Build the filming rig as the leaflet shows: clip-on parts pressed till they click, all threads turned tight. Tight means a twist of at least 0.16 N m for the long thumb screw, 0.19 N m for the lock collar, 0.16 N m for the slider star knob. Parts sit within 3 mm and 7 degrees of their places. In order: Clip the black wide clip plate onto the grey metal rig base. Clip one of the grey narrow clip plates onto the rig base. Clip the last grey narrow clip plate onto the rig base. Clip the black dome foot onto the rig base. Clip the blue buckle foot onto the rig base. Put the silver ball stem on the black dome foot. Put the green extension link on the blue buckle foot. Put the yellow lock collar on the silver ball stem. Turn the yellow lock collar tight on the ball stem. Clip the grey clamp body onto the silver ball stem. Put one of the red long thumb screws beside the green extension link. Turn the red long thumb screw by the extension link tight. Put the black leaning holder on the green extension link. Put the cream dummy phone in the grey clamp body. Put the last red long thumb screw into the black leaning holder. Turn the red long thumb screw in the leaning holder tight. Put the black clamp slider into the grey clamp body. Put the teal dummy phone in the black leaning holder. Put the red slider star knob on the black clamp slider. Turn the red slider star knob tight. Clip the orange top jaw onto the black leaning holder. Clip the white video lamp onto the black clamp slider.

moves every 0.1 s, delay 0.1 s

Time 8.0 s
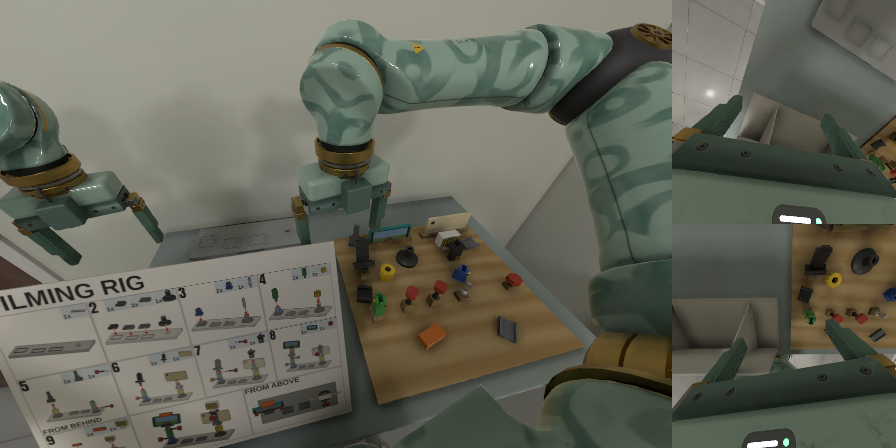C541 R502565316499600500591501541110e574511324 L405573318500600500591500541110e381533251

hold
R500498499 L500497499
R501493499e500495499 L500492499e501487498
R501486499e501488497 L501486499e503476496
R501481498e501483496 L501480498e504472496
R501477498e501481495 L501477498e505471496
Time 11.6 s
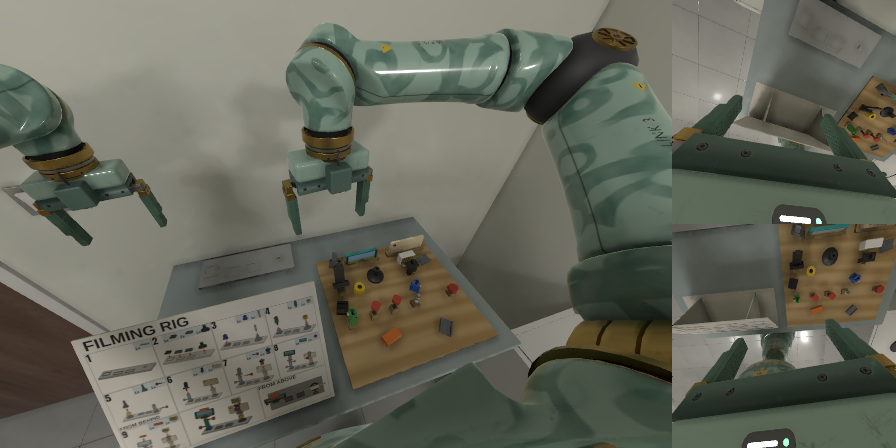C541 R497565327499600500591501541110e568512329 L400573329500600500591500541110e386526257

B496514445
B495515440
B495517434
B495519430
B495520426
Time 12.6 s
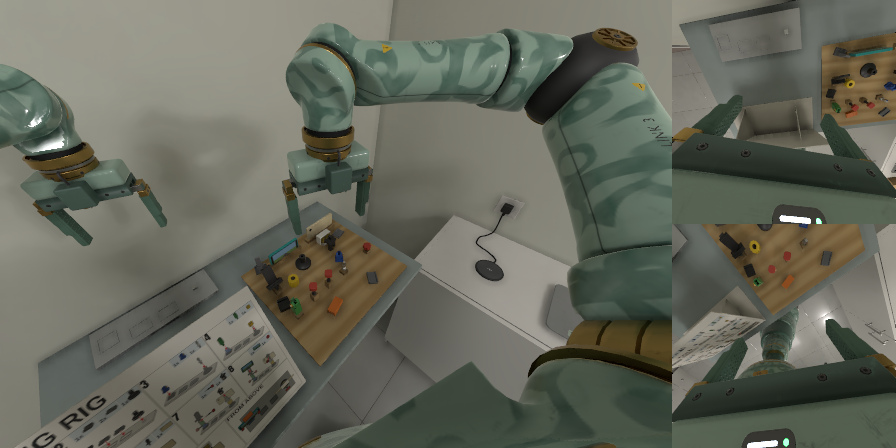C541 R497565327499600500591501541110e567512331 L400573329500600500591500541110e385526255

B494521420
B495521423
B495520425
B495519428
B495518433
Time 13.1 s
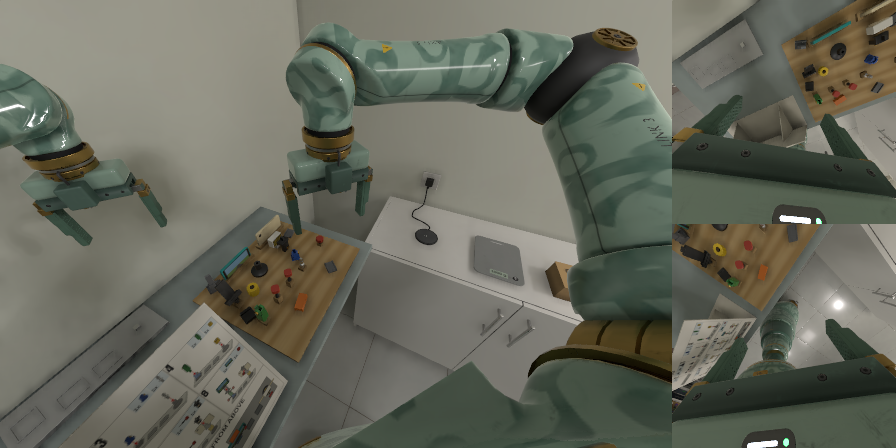C541 R497565327499600500591501541110e567512330 L400573329500600500591500541110e386526256

B496516438
B496515443
B496513449
B497511456
B497510463
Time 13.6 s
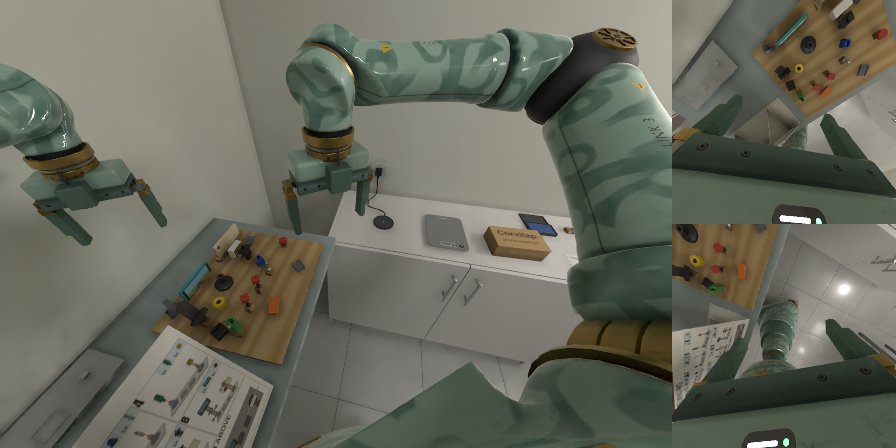C541 R497565327499600500591501541110e568512329 L400573329500600500591500541110e386526257

B497508471
R500500499 B498506479
B499504486
hold
hold
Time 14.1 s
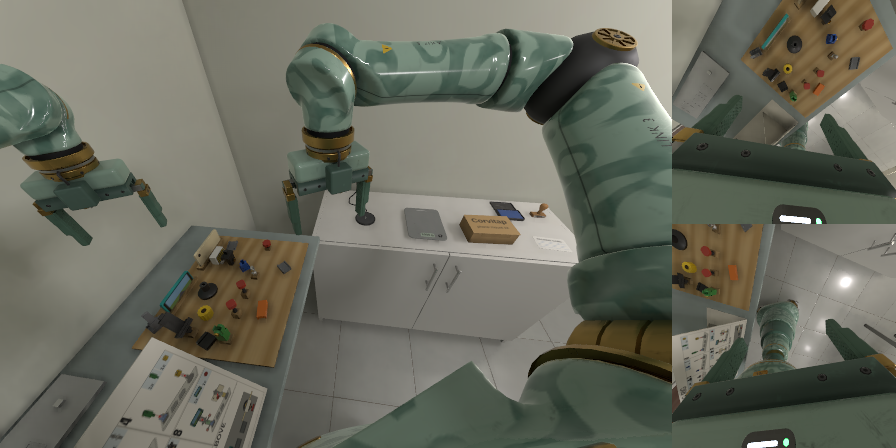C541 R497565327499600500591501541110e569512328 L400573329500600500591500541110e386526258

hold
hold
L493507490500497501500
L484515480500494502500
L476521471501492503500
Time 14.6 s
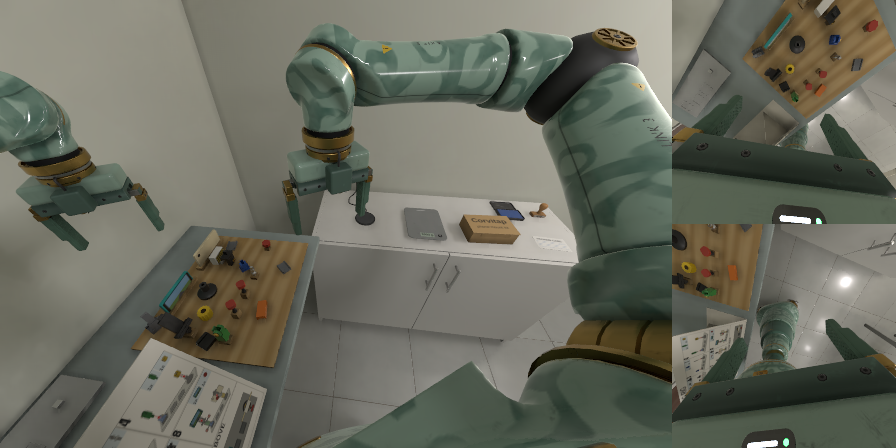C541 R497565327499600500591501541110e569512327 L398575326499600500590501544110e384526257

L471526464501490503500
L470529461501489503500
L469529461501488504500
L469529461501488504500
L469530461501488504500
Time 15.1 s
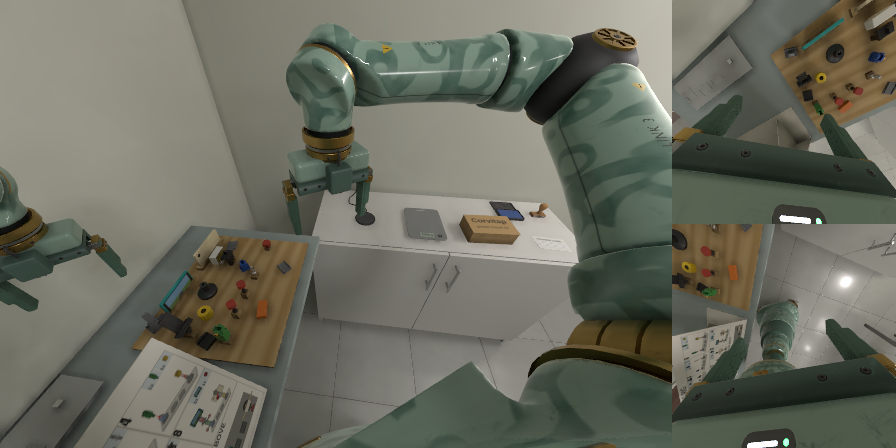C541 R497565327499600500591501541110e570512328 L381591307492600502579505561110e371533237

L468530461501489504500
L468529461501489504500
L469529461502488503500
L469530461502488503500
L469530461502489504500
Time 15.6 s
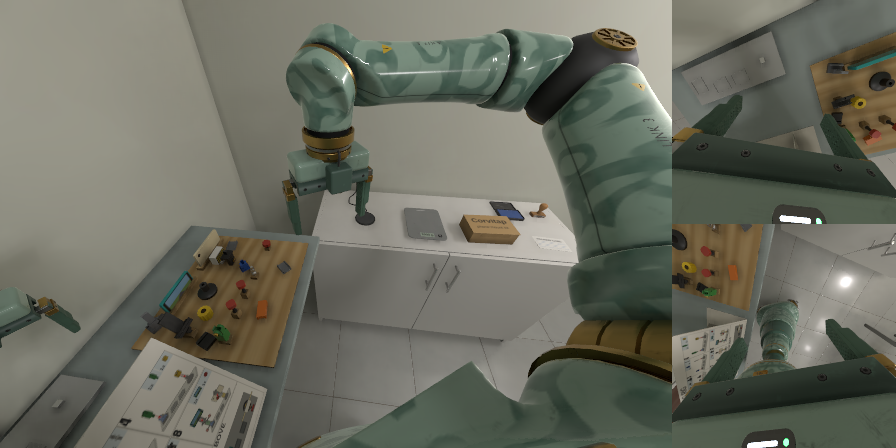C541 R497565327499600500591501541110e570512328 L364608285485599502563508577110e365540215

L469529461503489504500
L469529461503488504500
L469529461503488504500
L469529461503489504500
L468529461503489504500
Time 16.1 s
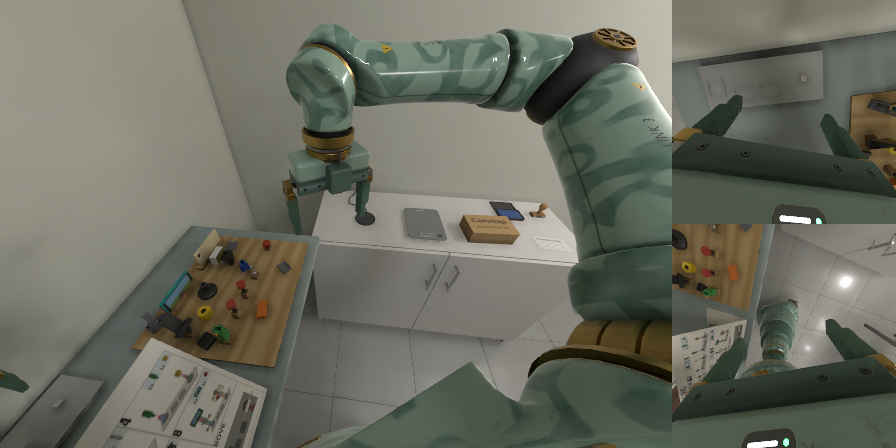C541 R497565327499600500591501541110e570512328 L346625264477597503543507590110e366545196

L468529461503489504500
L469529461504489504500
L469530462504489504500
L470530463504489504500
L472527466504490503500
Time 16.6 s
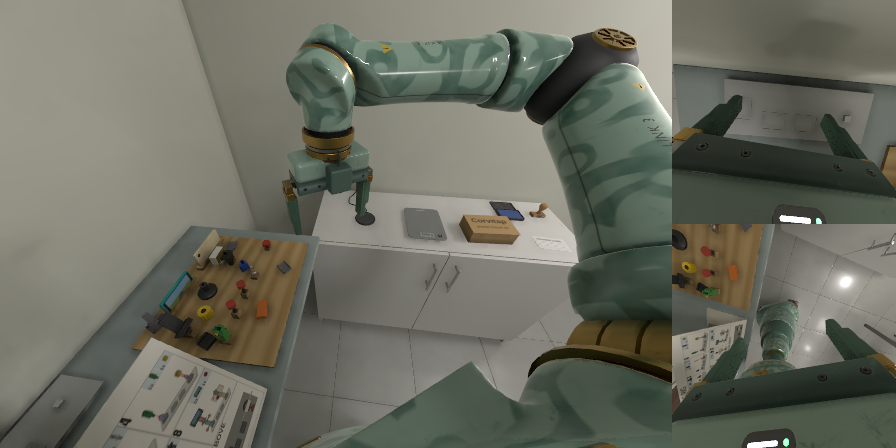C541 R497565327499600500591501541110e570512328 L328642243469595504523503597110e368547187

L476524471503492503500
L483521483502495502500
L490518494
L495510499
L499503500
